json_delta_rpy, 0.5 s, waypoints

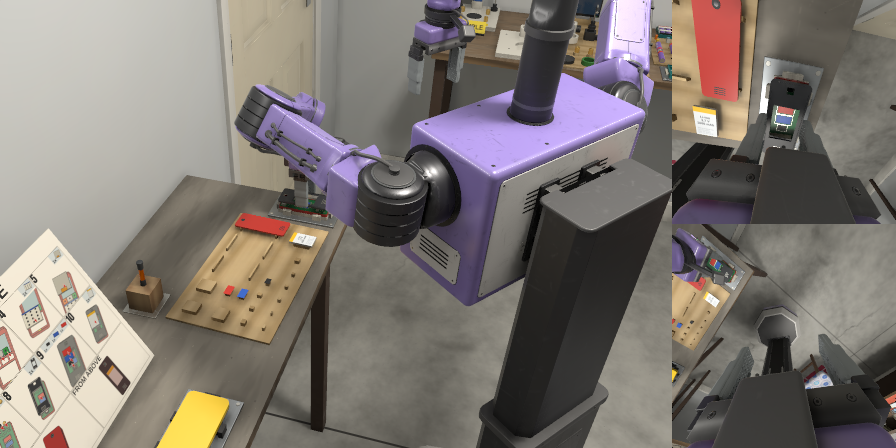R 401 -138 357, 0 0 -100, 0 -100 0, 94. L 573 60 52, 0 0 -100, 63 -77 0, 48. Base. Camera -523 771 962, 64 -47 -61, -57 -82 3

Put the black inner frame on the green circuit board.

{"right": {"position": {"x": -0.2, "y": -0.1, "z": 0.0}}, "left": {"position": {"x": 0.2, "y": 0.0, "z": -11.5}, "rotation": {"roll": -0.1, "pitch": -0.2, "yaw": 0.0}, "grip": 0.48}}
